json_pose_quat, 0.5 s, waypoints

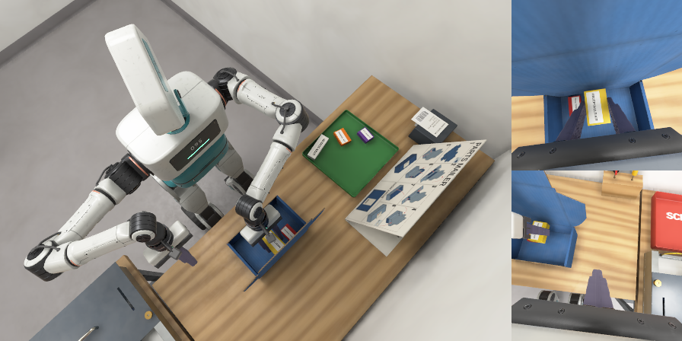R 390 -267 198, 34 -1 -94, -4 -100 -1, 0. L 525 -42 94, 34 -1 -94, -5 -100 0, 49. Base. Camera 655 -131 1212, -30 20 -93, 72 69 -8
{"right": {"position": [0.390, -0.267, 0.198], "rotation": [0.001, 0.985, -0.019, 0.173], "gripper": 0.000}, "left": {"position": [0.525, -0.042, 0.094], "rotation": [0.003, 0.985, -0.023, 0.174], "gripper": 0.049}, "base": [0.000, 0.000, 0.000]}

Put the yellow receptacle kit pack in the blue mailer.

{"left": {"position": [0.525, -0.042, 0.022], "gripper": 0.061}}
